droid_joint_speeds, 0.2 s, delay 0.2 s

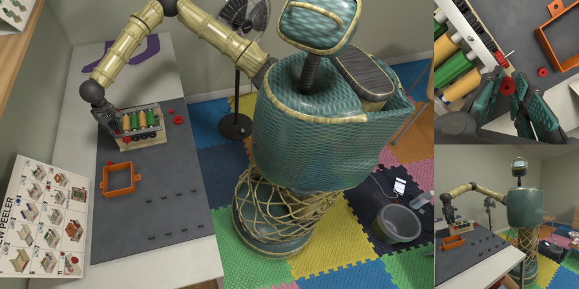R joints 124 40 49 99 -66 -71 -85, 771 -231 155, -1 0 -100, 76 65 0, 22. Torso joints 554. Base. Camera 434 569 1012, -9 -58 -81, -98 20 -4

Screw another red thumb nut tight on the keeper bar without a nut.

[-0.02, 0.00, -0.01, -0.04, 0.00, 0.01, -0.04, 0.89, 0.000, 0.000, 0.000, 0.00]
